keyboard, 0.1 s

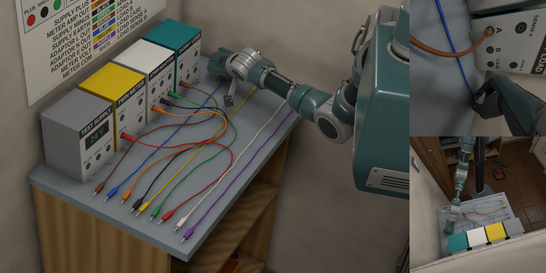R 133 1090 1609, 32 69 64, -88 -2 47, 0, tips 15 38 124, 17 58 125, 6 44 68, -10 40 60, -21 40 54. Base. Camera 1104, 4 63 77, 100 -6 0

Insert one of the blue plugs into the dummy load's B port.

> r5 middle 0 0 -1
